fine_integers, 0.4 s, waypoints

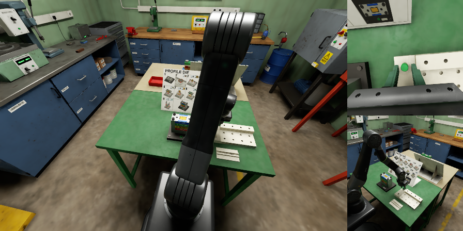R 502 -147 925, 24 0 -97, 1 -100 0, 30. Base. Camera -88 14 1538, 70 13 -70, 18 -98 0
50229,-14716,92466,31158,143,3843,2982,0,0,0

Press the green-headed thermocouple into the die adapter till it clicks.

50172,-14606,92548,31159,135,3840,0,2,0,0
